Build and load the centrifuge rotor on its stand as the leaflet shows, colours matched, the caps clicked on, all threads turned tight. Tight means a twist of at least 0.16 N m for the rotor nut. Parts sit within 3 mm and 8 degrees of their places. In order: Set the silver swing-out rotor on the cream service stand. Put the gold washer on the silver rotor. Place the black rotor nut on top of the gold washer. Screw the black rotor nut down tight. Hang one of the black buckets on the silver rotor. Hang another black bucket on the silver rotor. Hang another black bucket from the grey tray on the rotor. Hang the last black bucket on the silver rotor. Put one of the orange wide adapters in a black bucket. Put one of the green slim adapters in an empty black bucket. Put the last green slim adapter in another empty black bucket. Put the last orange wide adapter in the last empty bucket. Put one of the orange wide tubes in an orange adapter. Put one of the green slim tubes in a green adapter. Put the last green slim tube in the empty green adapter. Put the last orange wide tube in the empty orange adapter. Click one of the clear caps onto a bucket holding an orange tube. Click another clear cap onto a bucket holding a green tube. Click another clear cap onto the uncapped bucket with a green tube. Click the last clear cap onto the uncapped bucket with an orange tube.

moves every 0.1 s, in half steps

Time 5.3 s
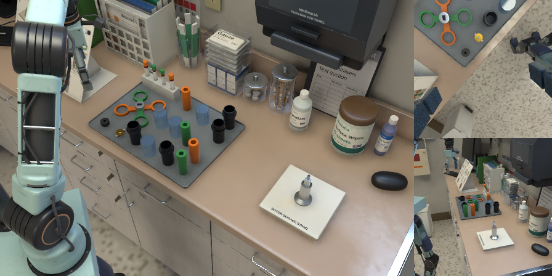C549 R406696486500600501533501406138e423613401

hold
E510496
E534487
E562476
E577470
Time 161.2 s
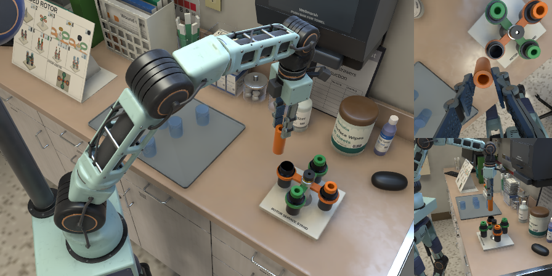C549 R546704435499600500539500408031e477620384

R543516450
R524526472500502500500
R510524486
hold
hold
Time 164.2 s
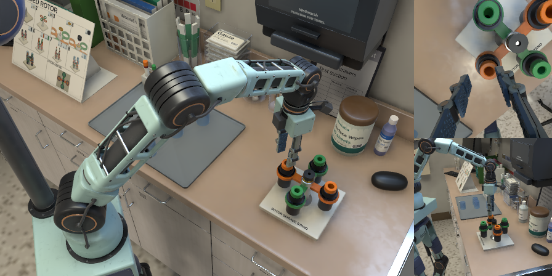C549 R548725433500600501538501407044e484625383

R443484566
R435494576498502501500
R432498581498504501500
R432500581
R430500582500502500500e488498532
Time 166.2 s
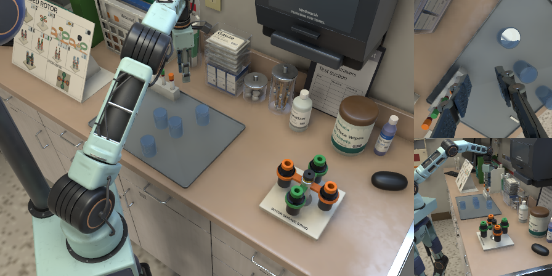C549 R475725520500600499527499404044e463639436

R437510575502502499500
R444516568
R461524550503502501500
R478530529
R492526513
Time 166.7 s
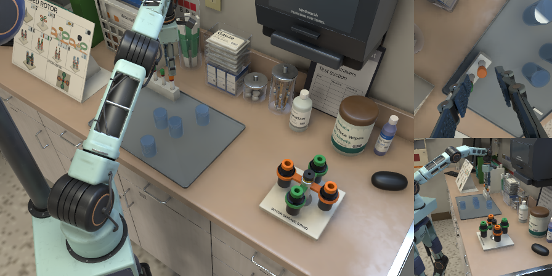C549 R462731536500600500526500403044e454653449

R498512504500500500500
hold
hold
hold
R500518500502500499489
R498538501
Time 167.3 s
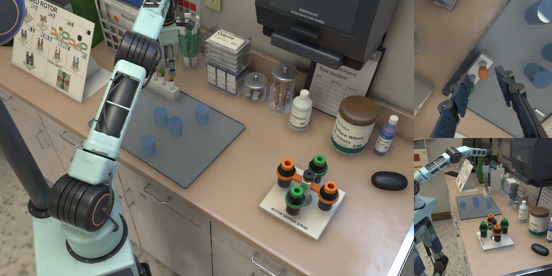C549 R462733536500600500526500403044e454654449

R500542500
R500532500
R500518500
hold
hold
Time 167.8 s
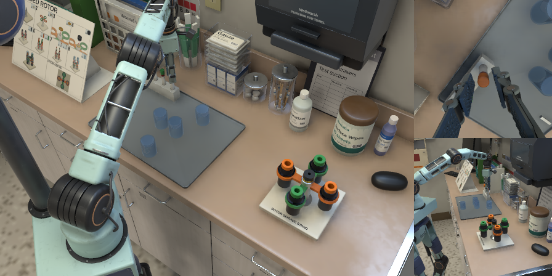C549 R462740536500600500526500403033e455656450

hold
R500498500500500500479
hold
R500500500
hold
hold
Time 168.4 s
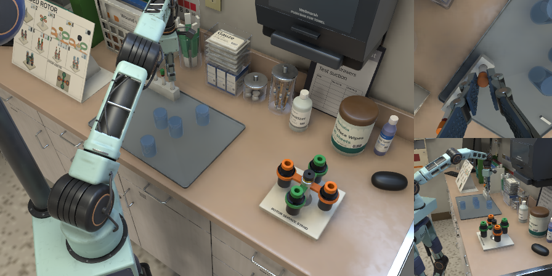C549 R462740536500600500526500403017e455655450

hold
R500490500
R500474500
R500454500
R500440500
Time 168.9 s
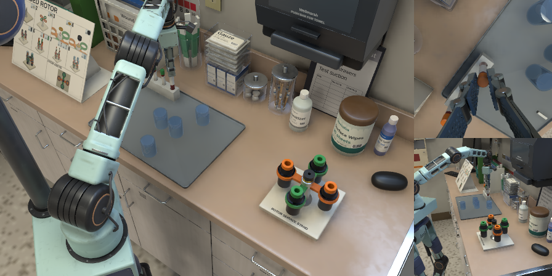C549 R462733536500600500526500403017e454654449

R512436485e511478483
R536440460498498501500e528456462
R560450439498496501500
R568466426498494501500
R569480423498494501500
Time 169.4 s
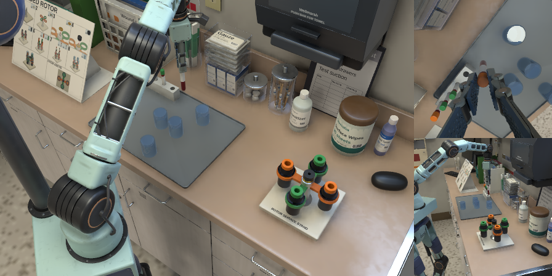C549 R475720522500600500529500404017e461641438

R569484423498496501500
R572484421500496500500
R571482422500496500500
R569482423498496501500
R571484422497494499500
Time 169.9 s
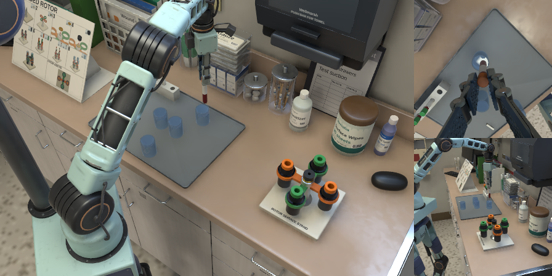C549 R495715501500600501533501405017e468629420

R572484424e521478445
R573484423498496501500
R573484423498496501500
R571484422500496500500
R571484422499496498500
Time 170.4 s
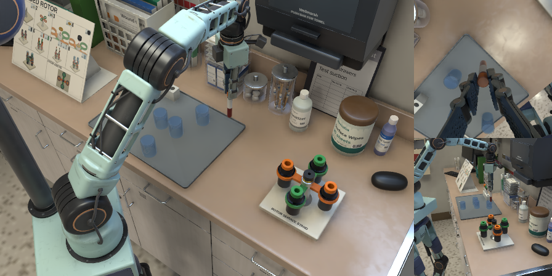C549 R514711479500600501537501407017e473623405

R572484421497494499500
R573484423
R572484424500496500500
R572482421500496500500
R572484421499496498500
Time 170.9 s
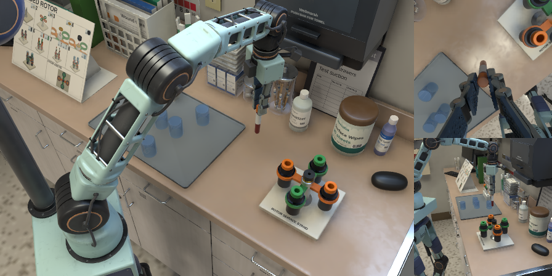C549 R534706457500600500541500409017e476621394

R573486423499496498500
R573486423500496500500e526510466
R571484422500496500500e528514467
R572484421499496498500
R572484424499494498500
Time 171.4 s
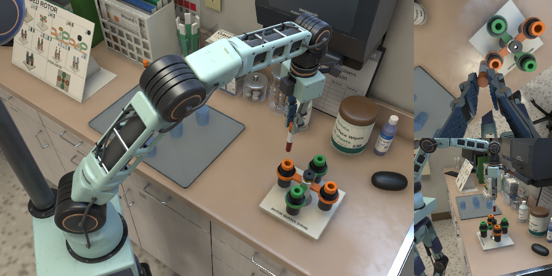C549 R554702436500600500545500410017e482624385

R573484425
R573486423498496501500
R572486421500496500500
R567492427499496498500
R560500434499496498500
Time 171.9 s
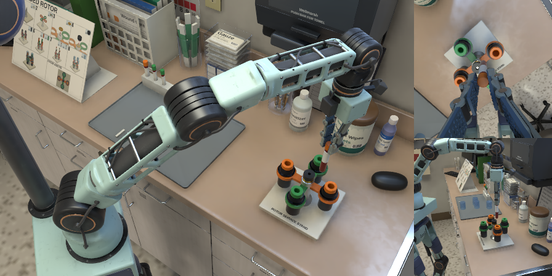C549 R573699415500600500548500412017e491632380

R545514451
R526526473
R511522491499498498500
R503510498
hold
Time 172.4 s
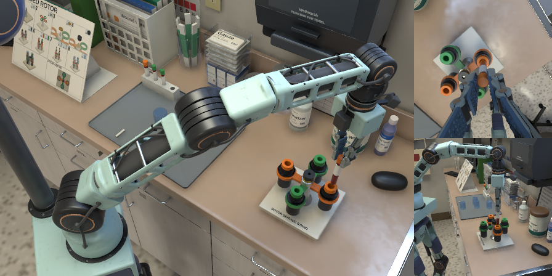C549 R578703410501600499550499413017e496636379

hold
R497508499501500502500
R496514501
R497518499501500502500
R500520500
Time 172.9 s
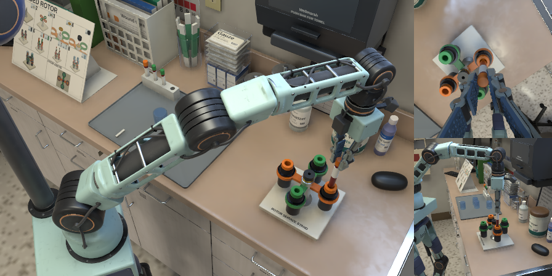C549 R577706410500600500550500413017e496636378

R500536500
R500552500
R502556499
R502556499
R501556502e509512489
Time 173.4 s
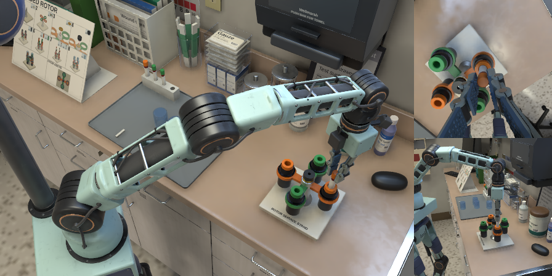C549 R578720409499600500550500413017e497638377

R499552503
R500536500
R500520500
hold
hold
hold
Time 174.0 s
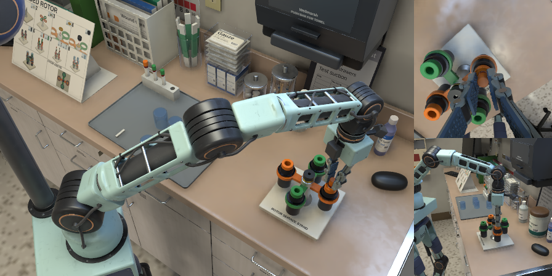C549 R578727410499600500550500413017e499640376

R500500500500500500513
hold
hold
hold
hold
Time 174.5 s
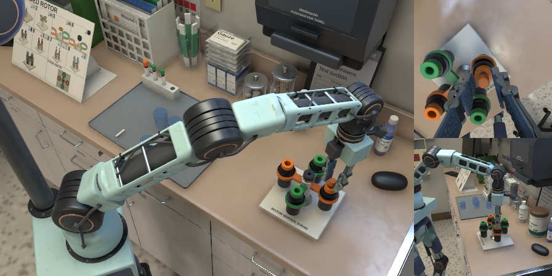C549 R578727410499600500550500413030e499640376

hold
R498488501
R497466502
R485458517
R460466541502498499500
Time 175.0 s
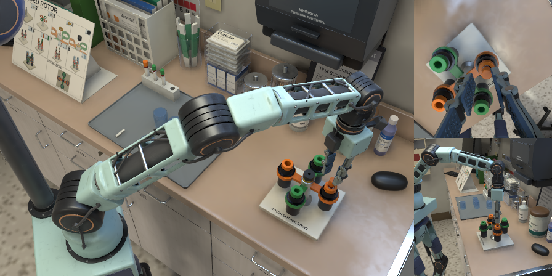C549 R575721412500600500550501413030e497638376

R441480563502496499500
R430490572500494500500
R427498575500494500500
R428502576500496500500
R428504576500496500500
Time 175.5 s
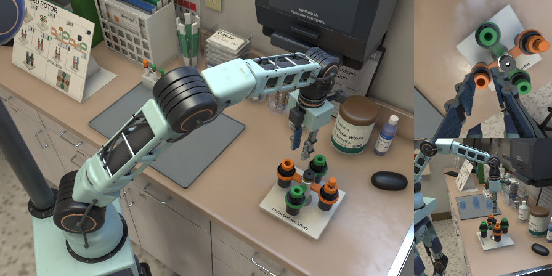C549 R558719430501600501553500415030e487628382

R428504576502496499500
R427504577502496499500e476482521
R427502575502496499500
R427504575500496500500
R427504577500494500500
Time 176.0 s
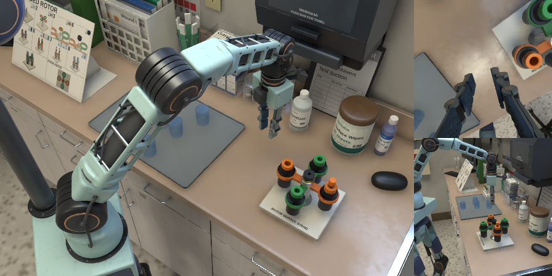C549 R536720454502600501557500418030e480623389

R427504577502494499500
R429504574502496499500
R429504574503496501500
R428504576503496501500
R428504576502496499500
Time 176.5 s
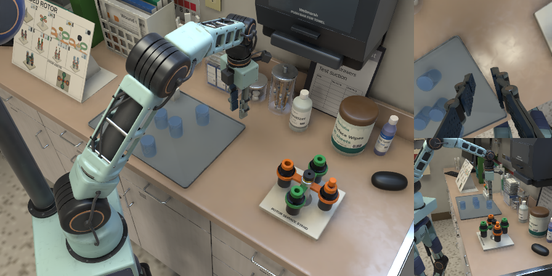C549 R516721475503600503560500420030e475622399

R428504576502496499500
R428504576502496499500e490512540
R427504575502496499500e493516543
R428504576502494499500
R427504577
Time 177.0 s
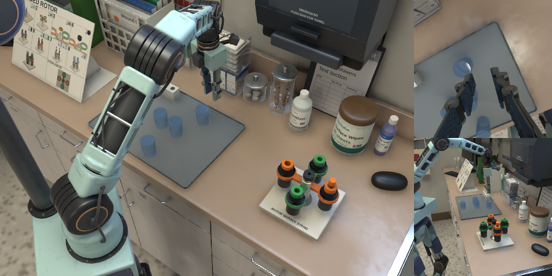C549 R497723496504600503564500423030e471625412

R427504577502496499500
R428504576502496499500
R428504576502496499500
R430504575502496499500
R428504576502496499500
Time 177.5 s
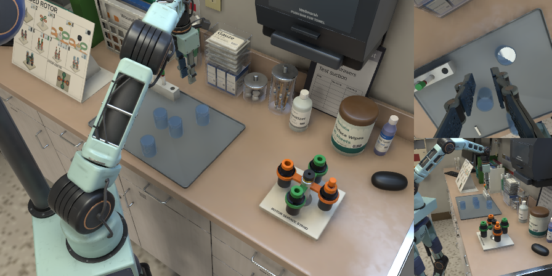C549 R479723515505600504566499425030e465633428

R427504575502494499500
R428506576
R430508575504496499500
R434512570504496499500
R443518562503496498500
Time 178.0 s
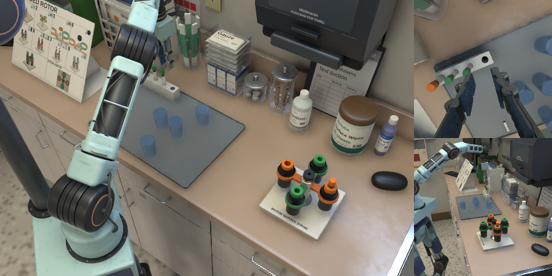C549 R457726537506600505569500428030e454646444

R459526544
R476530525502498499500
R492524510
hold
R500502500
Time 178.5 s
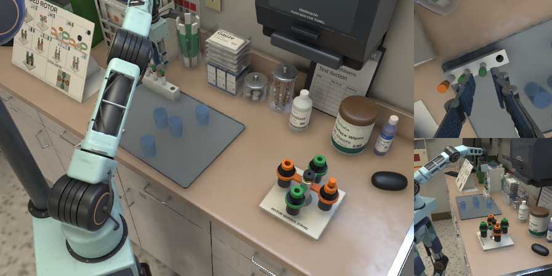C549 R453731542507600506570500429030e449653450

hold
hold
R501520502e509512503
R502538503
R505542504
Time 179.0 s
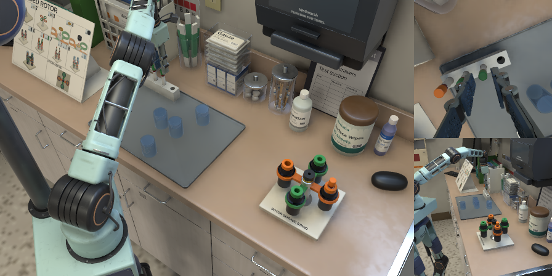C549 R453737542506600506570500429030e451655451

R502532503
R500518500
hold
hold
R500500500500500500479
hold
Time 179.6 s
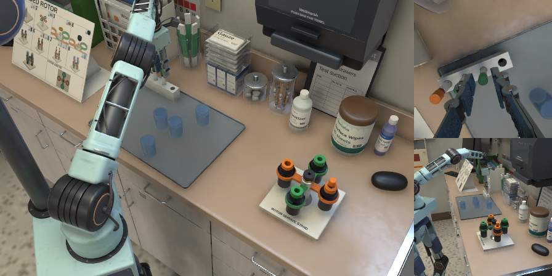C549 R454740543506600506570500429030e451656452

hold
hold
hold
hold
R500496500
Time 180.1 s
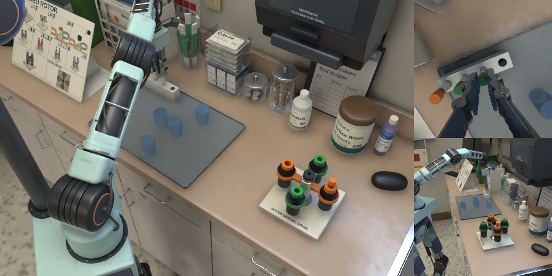C549 R453740543506600506570500429014e451656452

R500482500
R500464500
R500446500
R504436495
R522436471500496500500
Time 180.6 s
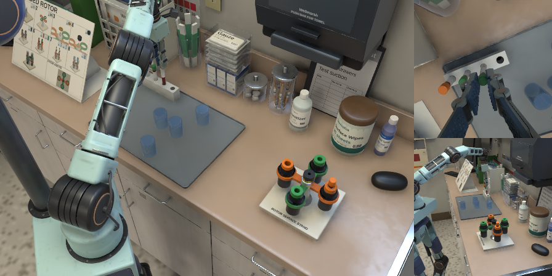C549 R454731542506600506570500429014e450653450

R542444444500494500500
R556456425498494501500
R560472417498494501500
R562482416498492501500
R562484416498492501500e538450427
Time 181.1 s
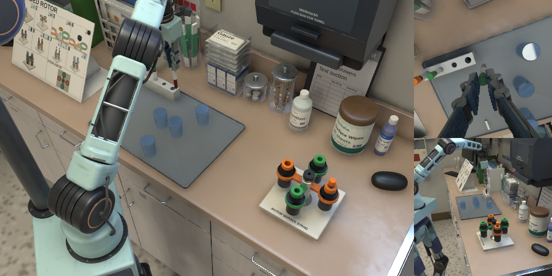C549 R468719523506600507575500434014e460634432

R563484415498494501500
R563484415498494501500
R563482415497492499500
R562482416497494499500
R563484415498494501500
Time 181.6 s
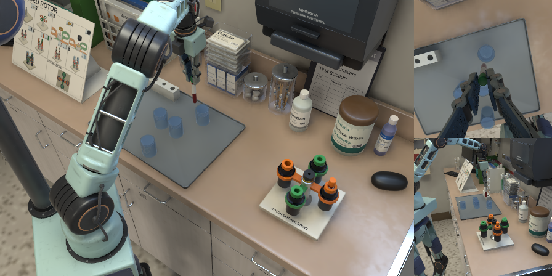C549 R485714499506600507579500438014e465622411

R563484415498492501500
R562484416498492501500
R563484418497494499500
R563486418497494499500
R563484415497494499500e498484446
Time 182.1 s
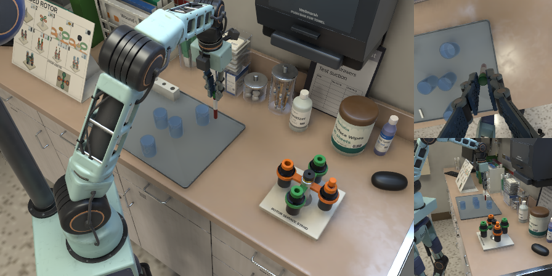C549 R503710476505600507583500444014e464615395

R563484415500494500500
R562484416500494500500
R563484418497494499500
R561484419497492499500
R563486415498492501500
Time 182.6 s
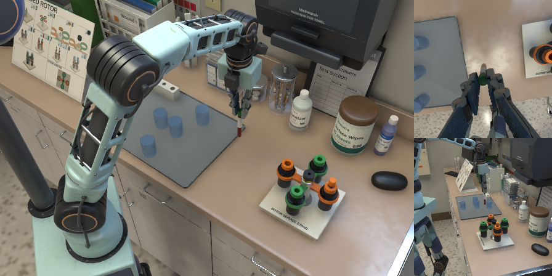C549 R520705453505600507586500450014e463612383

R563486415500494500500
R565484416499494498500
R563484418499494498500
R562484416498494501500
R562484416498494501500
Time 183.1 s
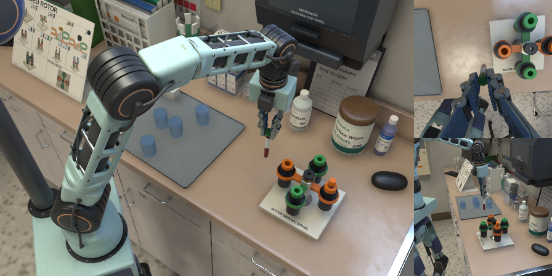C549 R537701429504600508589500455014e464612375

R563486418499494498500
R561490419499494498500
R556496425500494500500e528516470
R546506439500494500500e527518472
R531518460
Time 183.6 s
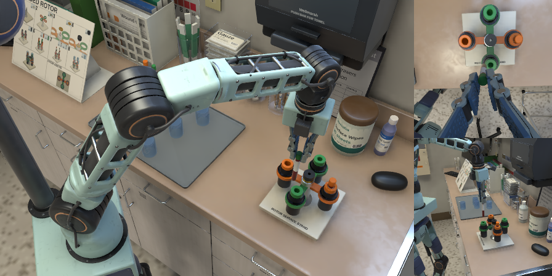C549 R552699408503600508592500461014e471616367

R514526481499498498500
R504518495
R502506499
hold
hold
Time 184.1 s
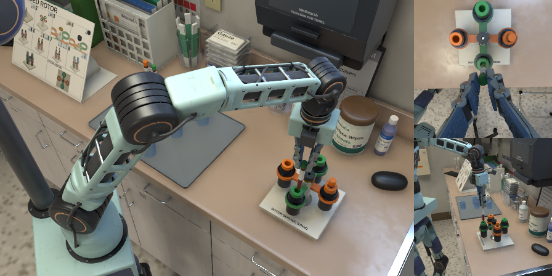C549 R555703406504600508592499461014e473617366

R498506501498500501500
R497514502
R498520504
R499522503
R500536500
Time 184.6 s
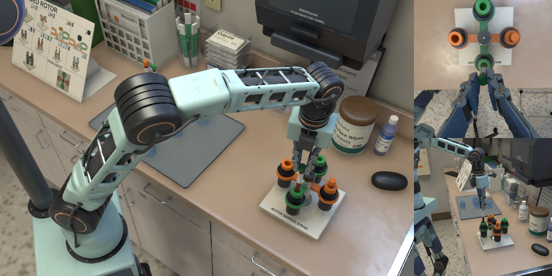C549 R554707406503600507592499461014e474618366

R502550499
R502556499
R500556500500500500500
R500556500
R502554499
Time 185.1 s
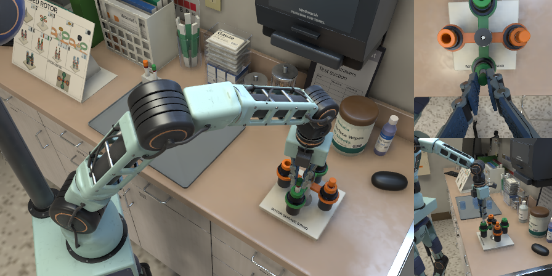C549 R555723406503600507592500461014e479621366

R500536500
R500518500
R500506500
hold
hold
hold
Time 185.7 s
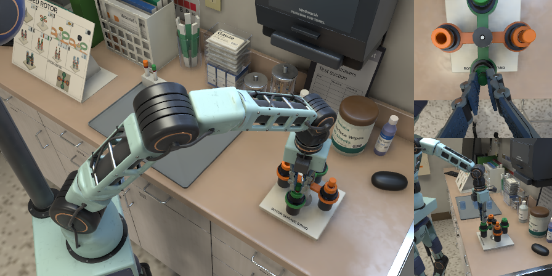C549 R555727406503600507592500461014e480622366

R500500500500500500516
hold
hold
hold
hold
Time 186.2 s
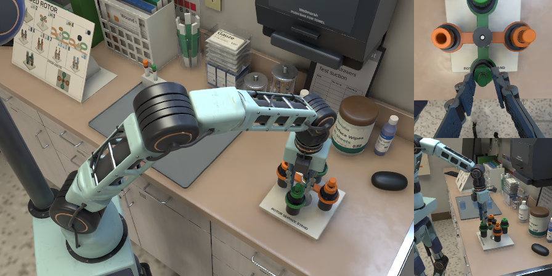C549 R555727406503600507592500461030e480622366

hold
R498486501
R497464502
R484456520500498500500
R463466549500494500500
